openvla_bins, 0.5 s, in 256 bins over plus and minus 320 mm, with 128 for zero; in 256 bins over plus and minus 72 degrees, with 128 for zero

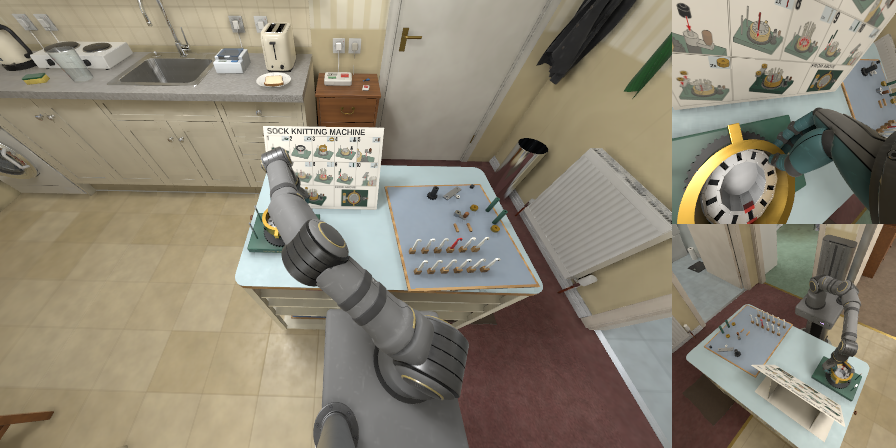R -141 -46 759, -35 72 60, 78 -13 61, 7, tips 13 28 104, 19 47 105, 4 48 105. Base. Camera 697, 0 -58 -81

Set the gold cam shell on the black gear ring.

127 132 133 128 128 128 0 128 128 128 128 128 128 128 128 128 128 128 128
